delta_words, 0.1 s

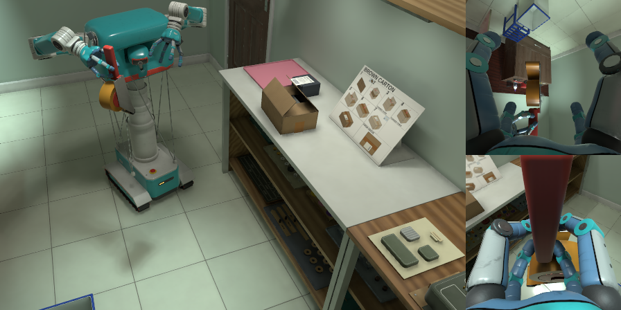R -417 674 1355, 86 37 -36, -51 71 -49, 27, tips 0 -18 123, 21 0 123, 0 22 123, -19 0 122. L -269 752 1616, -24 77 -60, 86 45 23, 118, tips 0 66 123, 66 0 123, 0 -65 123, -66 0 123. Base. Camera 1112, 1 61 79, 100 -2 0

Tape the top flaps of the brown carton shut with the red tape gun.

R right 2 tipaway 0 close 15t501529481i457502464m504455458r539502462 L right 2 tipaway 0 close 1t500500500i500500500m500500500r500500500 B539496561
